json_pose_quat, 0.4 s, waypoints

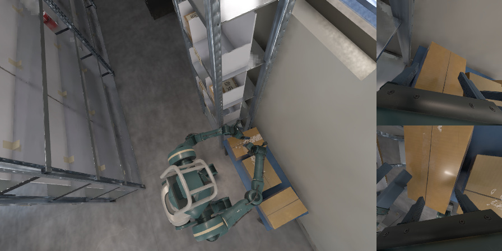R 513 142 194, -10 36 -93, 38 -85 -37, 75. L 546 266 201, 68 -17 -71, 6 -96 29, 98. Base. Camera 193 -120 1619, -2 42 -91, 91 -36 -19
{"right": {"position": [0.513, 0.142, 0.194], "rotation": [0.189, -0.962, -0.198, 0.011], "gripper": 0.075}, "left": {"position": [0.546, 0.266, 0.201], "rotation": [0.126, 0.922, 0.081, 0.357], "gripper": 0.098}, "base": [0.000, 0.000, 0.000]}

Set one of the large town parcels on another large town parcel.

{"right": {"position": [0.513, 0.142, 0.185], "rotation": [0.189, -0.962, -0.198, 0.010]}, "left": {"position": [0.546, 0.266, 0.191], "rotation": [0.125, 0.922, 0.082, 0.357]}}
